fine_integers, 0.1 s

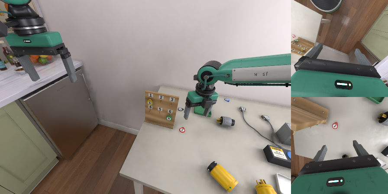R 569 -195 158, -1 0 -100, 28 -96 -1, 89. L 462 305 386, 0 0 -100, 0 100 0, 110. Base. Camera 142 6 563, 80 6 -59, 7 -100 0
56870,-19526,15840,-31057,-4363,84,8898,46232,30540,38647,7,-31391,15,11000,0,0,0

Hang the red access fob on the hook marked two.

57676,-19725,13464,-31367,-136,-49,8898,46223,30551,38648,5,-31409,15,11000,-6,3,5
